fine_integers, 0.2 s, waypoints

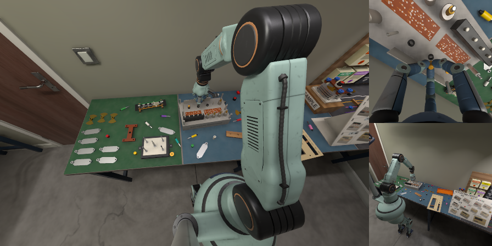R 521 70 119, -1 0 -100, -23 97 0, 6, tips 0 -10 146, 10 6 146, -9 5 146. Base. Head -5 60. Camera 35 204 713, 50 -4 -87, -9 -100 0
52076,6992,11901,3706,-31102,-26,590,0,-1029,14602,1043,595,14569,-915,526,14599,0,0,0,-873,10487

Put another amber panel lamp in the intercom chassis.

52073,7005,10010,3577,-31103,-11,0,0,236,13930,-536,-291,13523,661,-365,13534,-88,7,1,-903,10458
